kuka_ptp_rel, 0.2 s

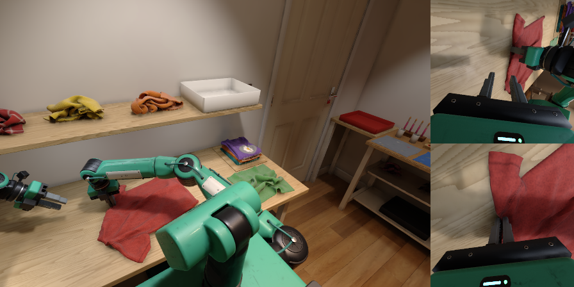R joints 105 -15 -113 45 -69 88 -108, 683 127 16, 6 -17 -98, -29 -94 15, 4. L joints 94 49 -85 68 135 -88 -1, 680 298 105, -11 -72 -68, -33 -62 71, 32. Torso joints 396. Base. Camera -118 170 757, 70 -51 -51, -55 -83 7

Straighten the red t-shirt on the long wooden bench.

R: PTP_REL {A1 0.11, A2 0.24, A3 0.03, A4 0.38, A5 0.00, A6 -0.05, A7 0.12}
R: GRIP(5.4)
